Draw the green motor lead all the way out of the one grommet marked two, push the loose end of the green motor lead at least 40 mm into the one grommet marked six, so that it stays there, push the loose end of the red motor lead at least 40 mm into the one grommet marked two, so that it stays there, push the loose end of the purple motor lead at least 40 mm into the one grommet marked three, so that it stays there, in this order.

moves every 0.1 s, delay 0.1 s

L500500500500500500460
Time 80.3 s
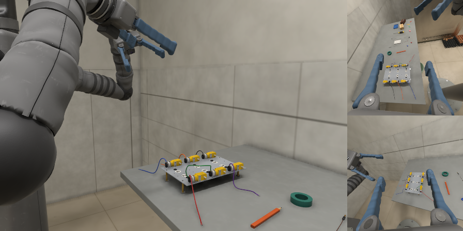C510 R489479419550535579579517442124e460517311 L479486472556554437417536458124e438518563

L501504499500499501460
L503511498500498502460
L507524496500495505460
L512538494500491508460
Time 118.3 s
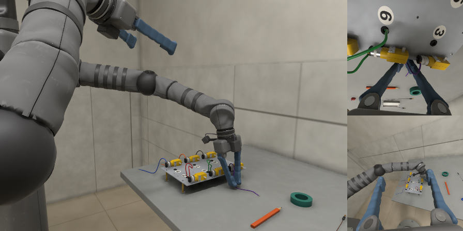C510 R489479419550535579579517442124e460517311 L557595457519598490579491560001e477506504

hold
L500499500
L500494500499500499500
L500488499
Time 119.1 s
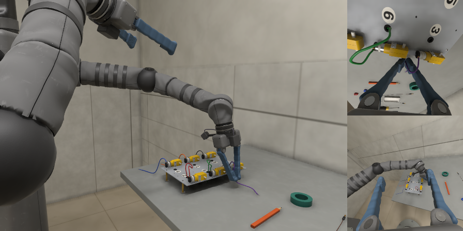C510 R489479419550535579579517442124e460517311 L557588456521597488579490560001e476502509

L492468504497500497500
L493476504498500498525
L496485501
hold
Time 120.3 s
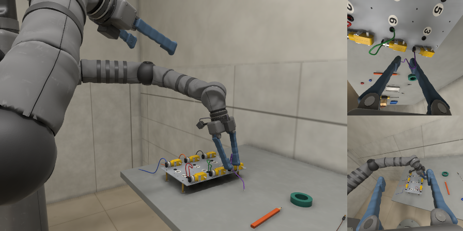C510 R489479420550535579579517441124e460517311 L555578458525595484578490562026e474496519

hold
hold
hold
hold
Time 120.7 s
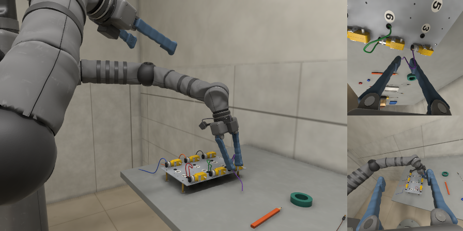C510 R489479420550535579579517441124e460517311 L557579458525595484578490562025e475497517

hold
hold
L503495498
L504499498
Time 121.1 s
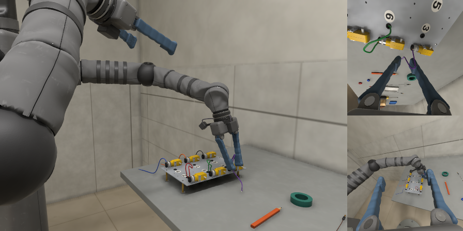C510 R489479420550535579579517442124e460517311 L557579458525595484578490562025e475497517

L506503497
L507508496
L506509495
L504511497
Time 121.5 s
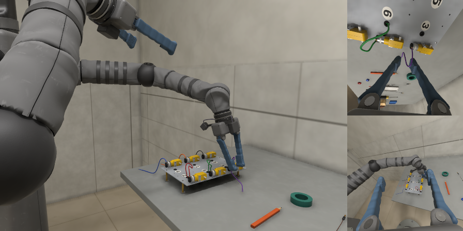C510 R489479419550535579579517441124e460517311 L559579457526595484578489561025e475498515

L503507498
hold
hold
L500500500
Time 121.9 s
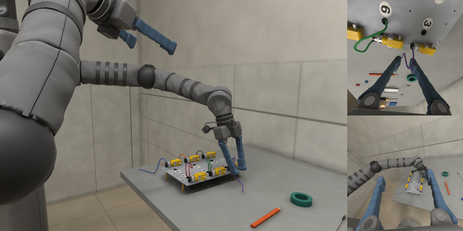C510 R489479419550535579579517442124e460517311 L560582457526595485578489561025e476500512

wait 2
L499504500499500502496
L497508500498500504500
L495516500496500507500
L495520500495500508500
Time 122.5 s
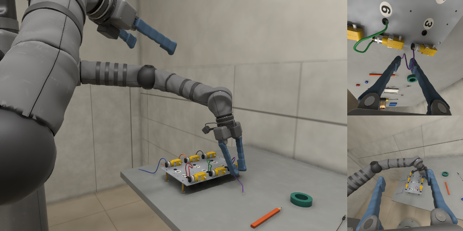C510 R489479419550535579579517442124e460517311 L559583456524596484578490561025e476501511

L496518499496500507500
L497513499498499504493
hold
hold
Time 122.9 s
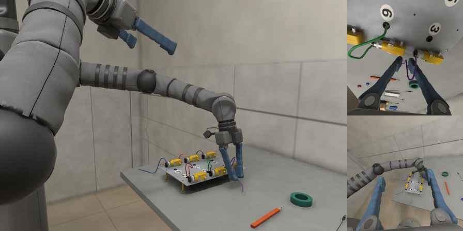C510 R489479419550535579579517441124e460517311 L558589456517597480579499562015e476505508

L500501500500500500500
L500501500500500500485
hold
hold
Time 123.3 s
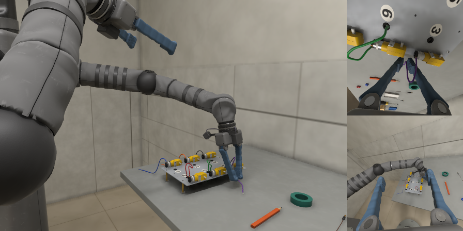C510 R489479419550535579579517442124e460517311 L558590456516597480578500562001e476506508

hold
L500499499500501500500
L502497498500503499500
L504493497501505498500
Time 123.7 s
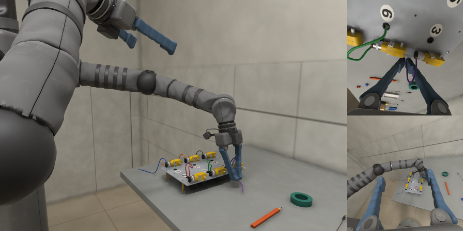C510 R489479419550535579579517442124e460517311 L558590456516597480578500562001e476506508

L506487495502510495500
L506482494503514492500
L502478495503518490500
L496477497504520489500
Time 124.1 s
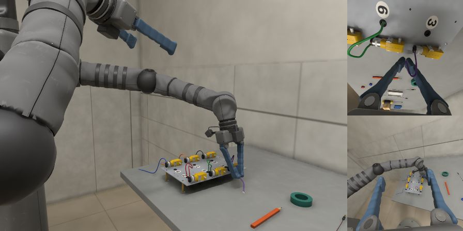C510 R489479419550535579579517442124e460517311 L559586455519596480584495554001e476504508

L491477499504521489500
L488476499504522489500
L486479502504522489500
L485481505504522489500
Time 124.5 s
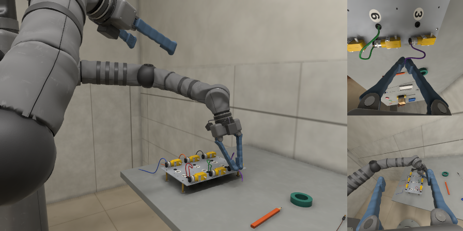C510 R489479419550535579579517442124e460517311 L557579454526594479593481533001e475498516

L483484510504522489500
L483486513504522489500e485486535
L481488515504522489500
L482489515504522489500
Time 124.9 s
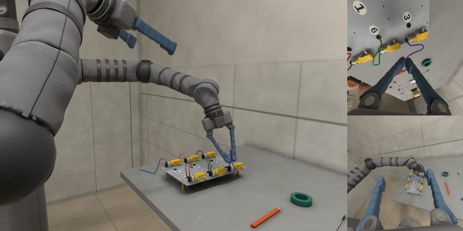C510 R489479419550535579579517442124e460517311 L552573457533591476594468507001e471494528

L482489516504522489500
L484490517504522488500
L488491520504522488500
L493493523504522489500
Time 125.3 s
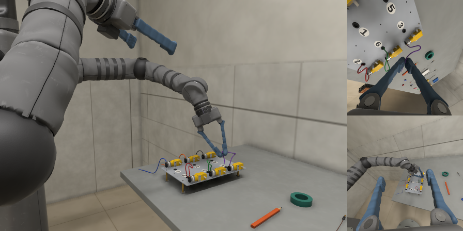C510 R489479419550535579579517442124e460517311 L546569462539588471588455482001e465491539

L497494525504522489500
L500495527504522489500
L503497527504521489500
L506498526504521488500
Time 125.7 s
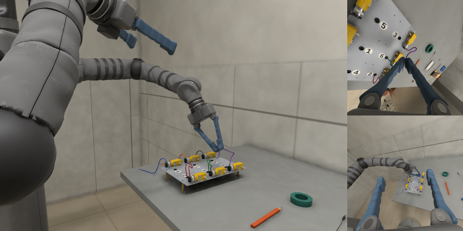C510 R489479419550535579579517442124e460517311 L545567470542584465574446459001e458491548

L511499523504522488500
L515500520504522488500
L519502518504522488500
L520503515504522488500
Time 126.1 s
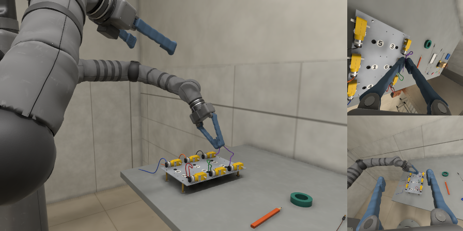C510 R489479419550535579579517442124e460517311 L548566478543580458553440440001e454494553

L518505512504522488500
L516506509505522488500
L512508505505521488500
L508509502504519488500
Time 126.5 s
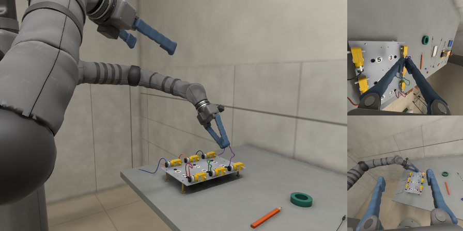C510 R489479419550535579579517441124e460517311 L554568482542576451528437427001e455500553

L505508501503516491500
L503505500502511493500
L502504500501507496500
hold
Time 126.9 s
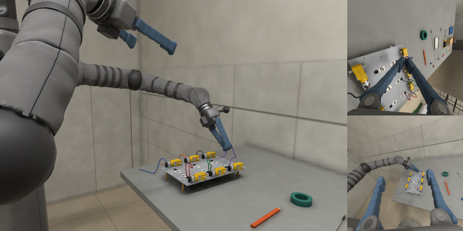C510 R489479419550535579579517441124e460517311 L556570483540574446506439421001e455504551

L500502500
hold
hold
hold
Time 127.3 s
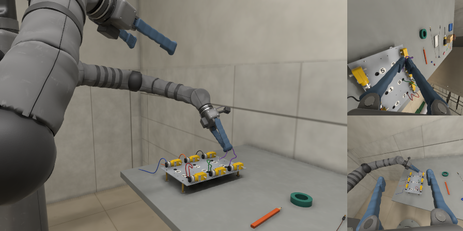C510 R489479419550535579579517442124e460517311 L556571483540573445503439421001e455505551

hold
hold
hold
hold
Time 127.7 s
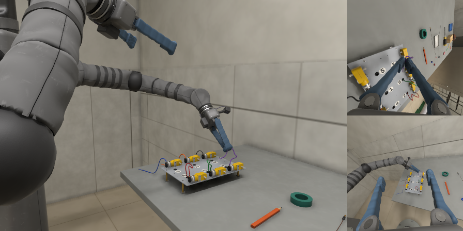C510 R489479419550535579579517442124e460517311 L556571483540573445503439421001e455505551

R504507502499501501460 L500497497499500500500
R508515505498502501460 L500493494498499500500
R517529510495503502460 L499487487495498500500
R525539515493504503500 L498482481491497500500
